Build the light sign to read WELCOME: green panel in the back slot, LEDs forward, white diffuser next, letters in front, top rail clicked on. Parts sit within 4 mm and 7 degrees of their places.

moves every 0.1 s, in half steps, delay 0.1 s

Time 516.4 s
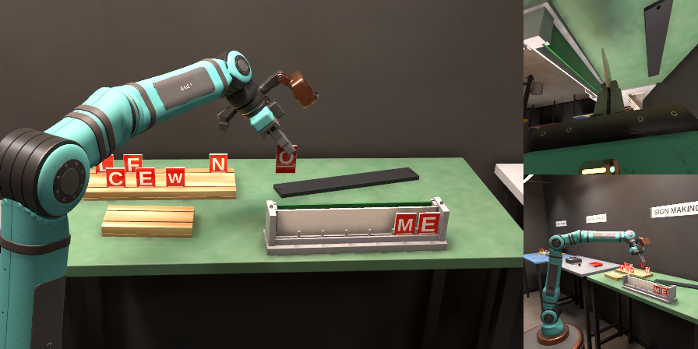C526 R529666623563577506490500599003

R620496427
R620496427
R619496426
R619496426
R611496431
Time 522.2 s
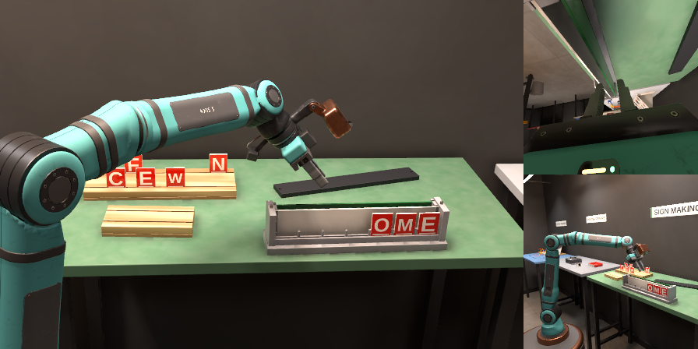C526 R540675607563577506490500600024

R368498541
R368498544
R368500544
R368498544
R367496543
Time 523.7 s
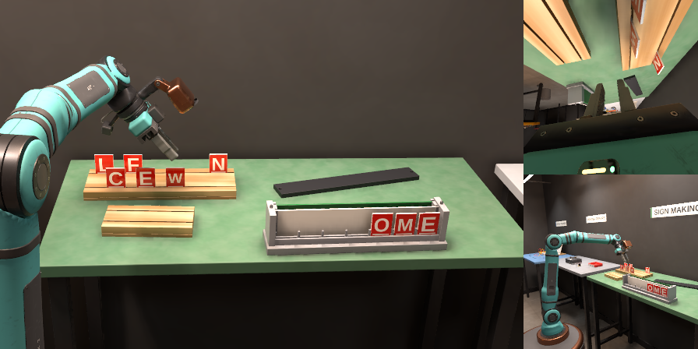C526 R454675637562578505491500600024

R377500539
R386504537
R394514535
R406526530
R431538521
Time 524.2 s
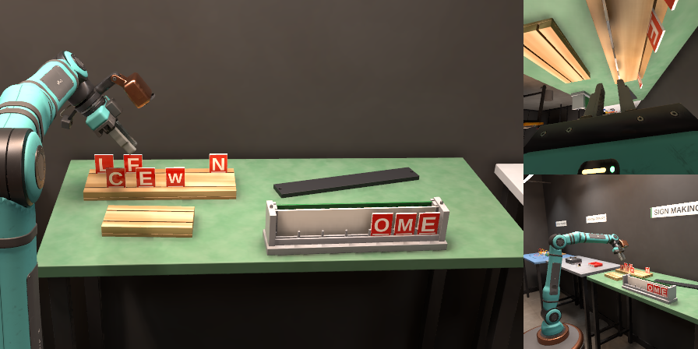C526 R430677645562578505492500600024

R459542512
R482532504
hold
hold
hold
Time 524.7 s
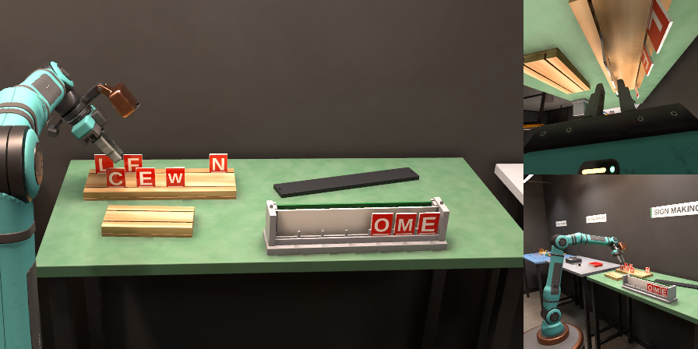C526 R424683647562578505492500600024

hold
hold
R501498498
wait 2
R501520498502500501500
R499544497
R499558497
R499554497
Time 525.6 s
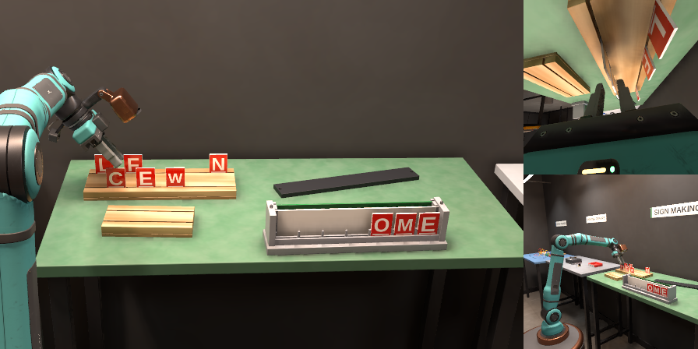C526 R425689647562579505492500600024

R499532497
R499514497
hold
hold
R499498497500500500476
hold
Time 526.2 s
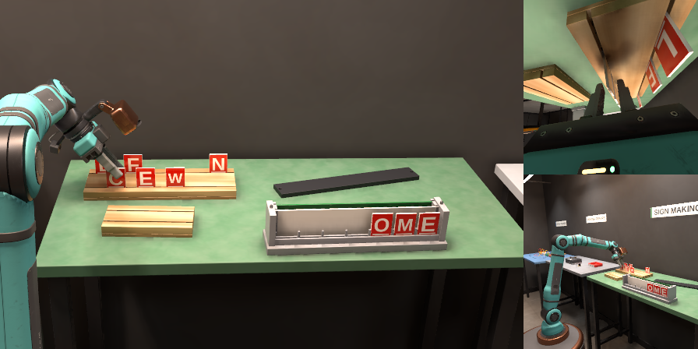C526 R424694647562579505492500600024

hold
hold
hold
hold
R501470498
R503440499
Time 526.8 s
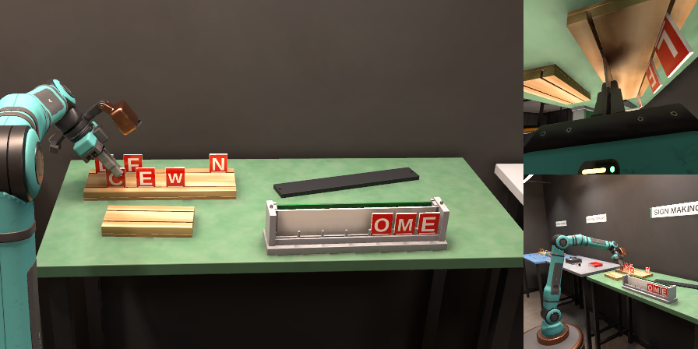C526 R424694647562579505492500600003

R513402493
R526382487
R549380477
R572392469
R598424460
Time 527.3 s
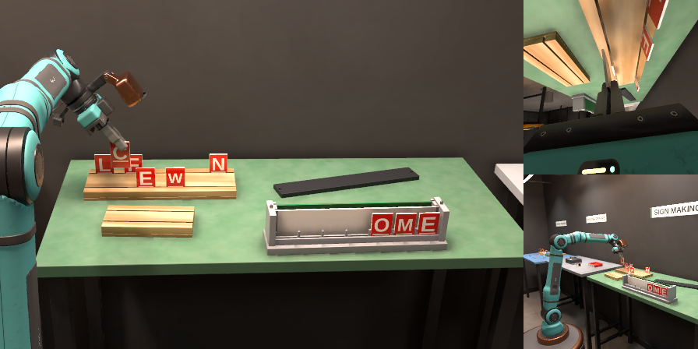C526 R432672645561579505492500600003

R618452453
R628480450
R632490448
R630496447501498498500
R630498447
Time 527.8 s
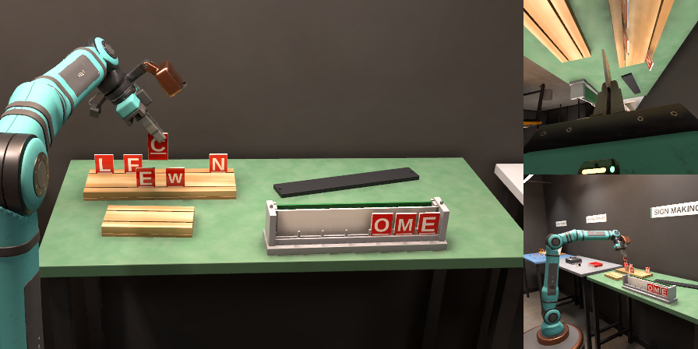C526 R458666635561579505491500600003

R631498445
R630498447
R631498445
R632498448
R632498448
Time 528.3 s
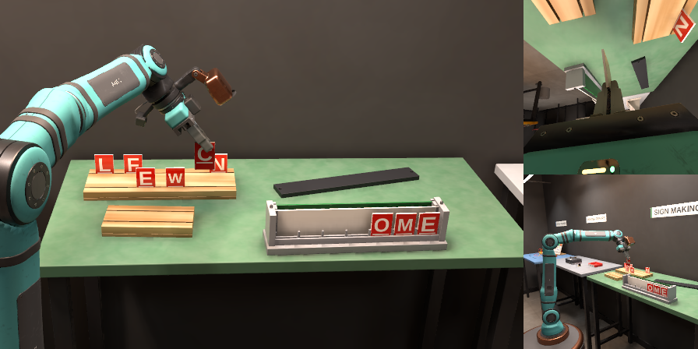C526 R486666623561579506491499600003

R632498448
R631496445
R631496445
R633496446498498499500
R632498448
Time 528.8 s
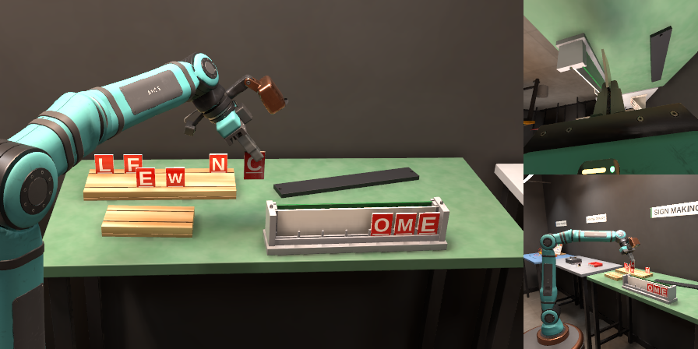C526 R511666613561579506491499600003

R632498448
R632498448501500498500
R632498448
R630498447
R622498449
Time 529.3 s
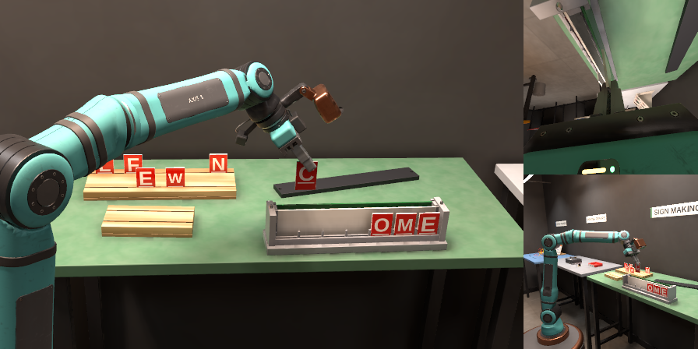C526 R542666601561579507490500599003

R612498455
R598502460
R583506466
R563516473
R543524480
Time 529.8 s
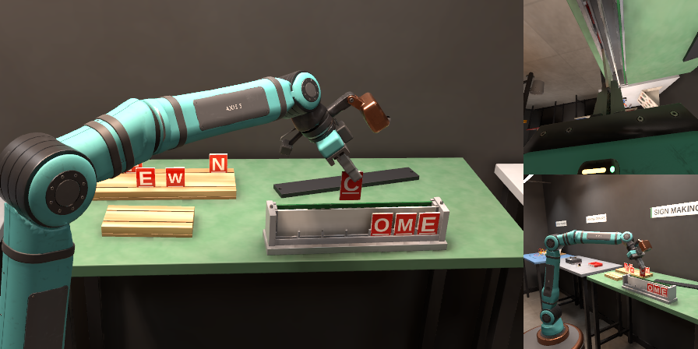C526 R561667594561579507490500599003

R523520488
R508510493500498500500
hold
hold
hold
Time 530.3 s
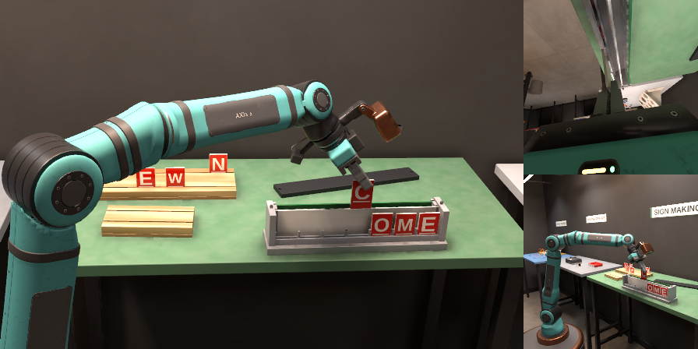C526 R566671592561579507489500599003

R499498497
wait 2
R502514497500500504500
R504532497499500511500
R505550498497500517500
R505558498497500517500
R501548498498500512500
R499536497
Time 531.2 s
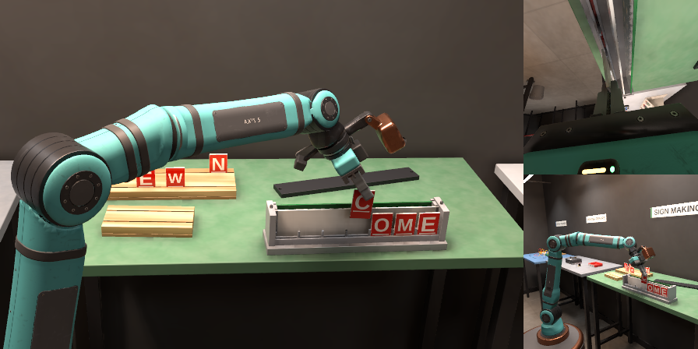C526 R567679592554584506489500599003

R499522497
R502514497
R504508497
R504504497501500498500
R499504497502500492500
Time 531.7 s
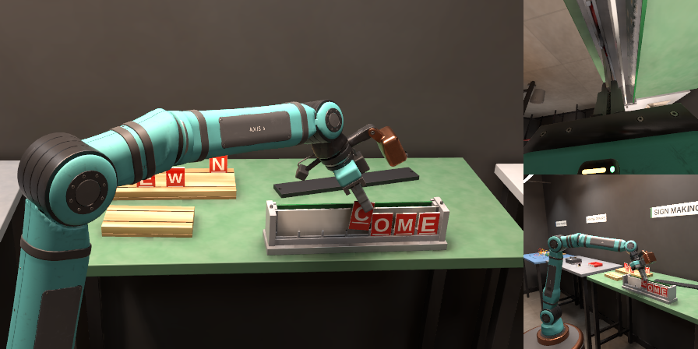C526 R567684592553585505489500599003

R497508498503500486500
R493516496503500483500
R490522497503500483500
R492524498
R492524498
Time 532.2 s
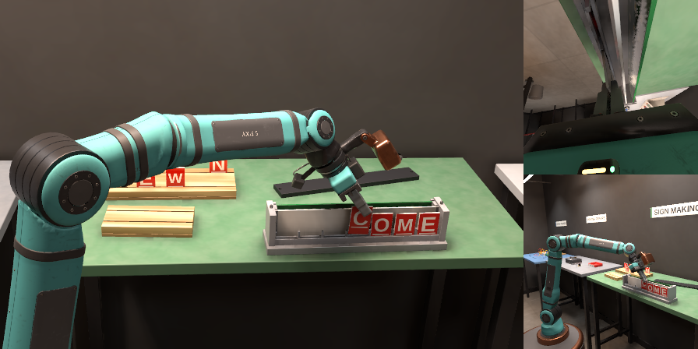C526 R566687592559580506489500599003

R497518498
R497514496
hold
hold
R499500497
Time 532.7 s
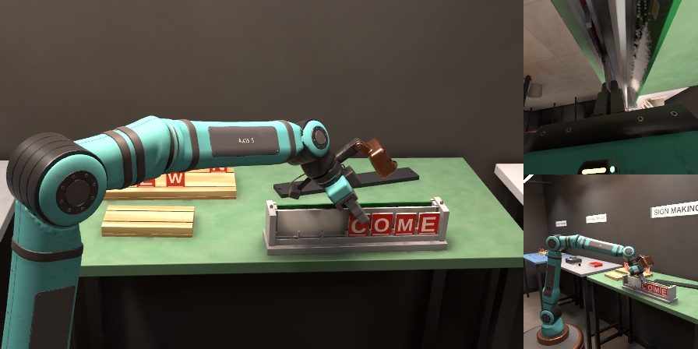C526 R566691592562578507489500599003

hold
hold
R499500497500500500510
R499500497500500500508
hold
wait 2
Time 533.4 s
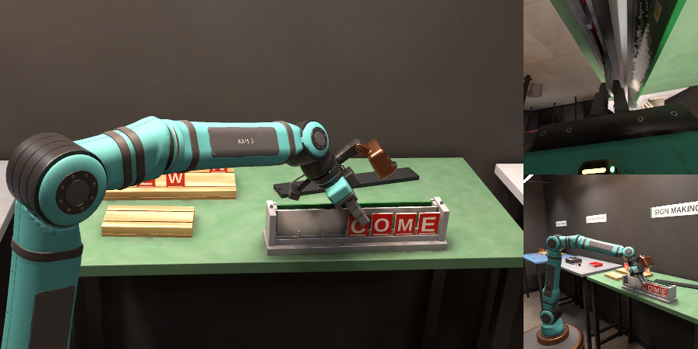C526 R566691592562578507489500599011

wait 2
R499468497
R497440498
R484412505
R465410513
R436432529
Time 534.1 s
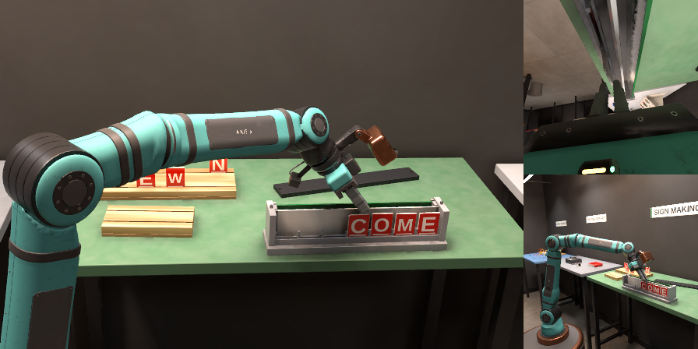C526 R565682593562578507489500599011

R409460541500500500513
R387484552
R377494557
R371498559
R370498561
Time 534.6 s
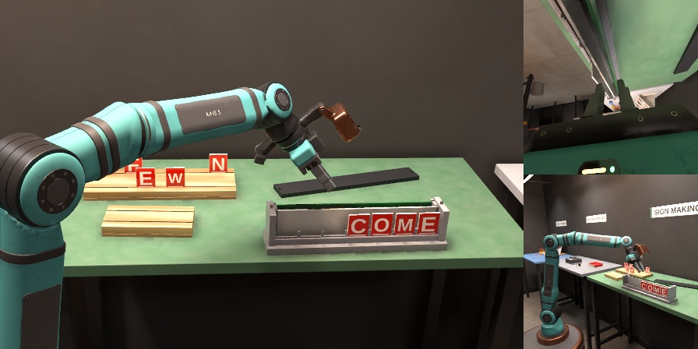C526 R544675603562578507489500599024

R369496560
R371498559500502500500
R371498559
R371498559
R369498560
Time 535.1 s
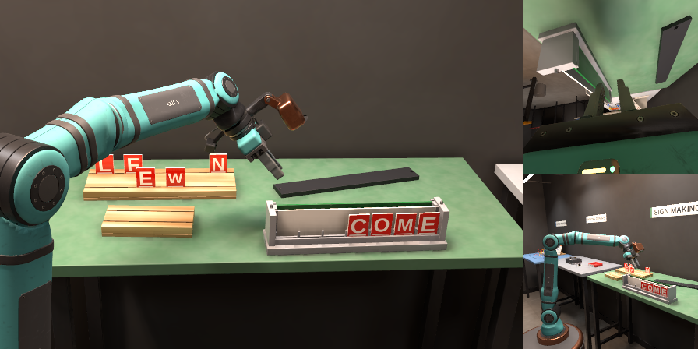C526 R514675617562578506490500600024

R369498560
R370498561
R370498561502500501500
R370498561
R370498561
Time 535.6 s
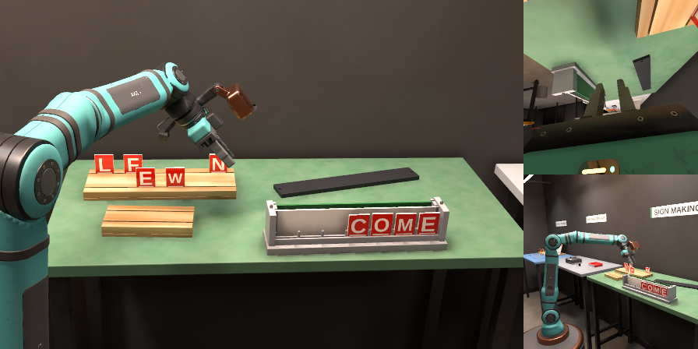C526 R490675629563578506490500600024

R370498561
R371498559500500500500
R371498559
R370498561
R370498561
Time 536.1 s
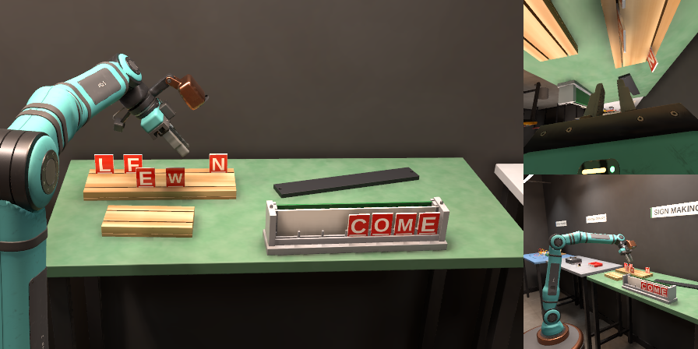C526 R460675644563577506491500600024

R370498561
R371496559
R372498557500502500500
R378498556
R386504553
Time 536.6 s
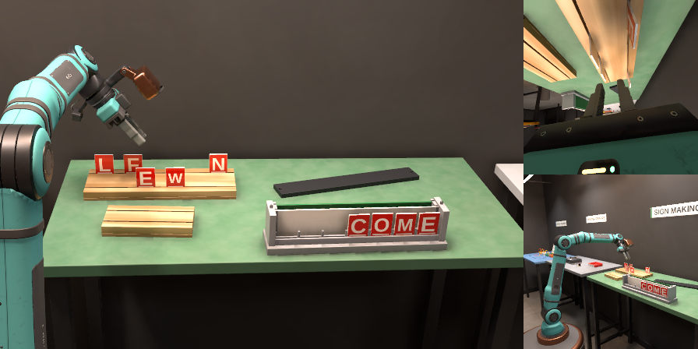C526 R435675656563577506491500600024

R396514547
R406524542
R431538530
R458542518
R483532506
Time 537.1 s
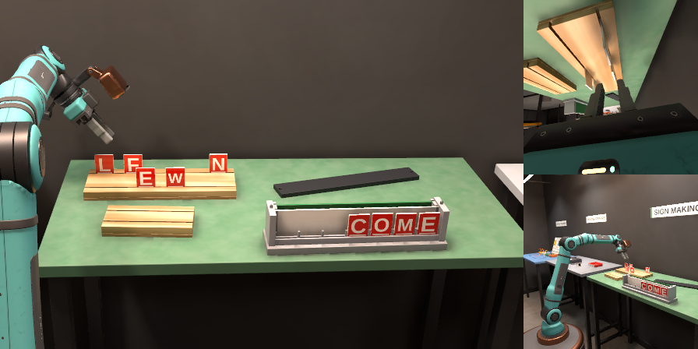C526 R414681666563577505491500600024

hold
hold
hold
R499522497
R499544497
R499558497
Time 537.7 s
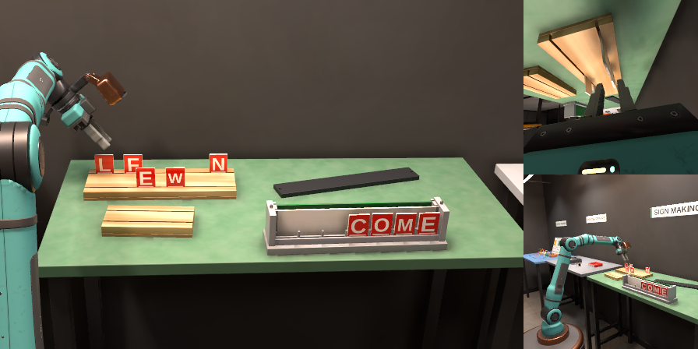C526 R414684666563577505491500600024

R499552497
R499534497
hold
hold
hold
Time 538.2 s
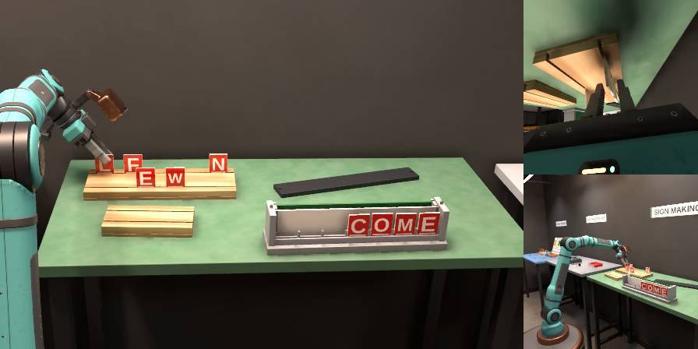C526 R414694666563577505491500600024

R499498497500500500476
hold
hold
hold
hold
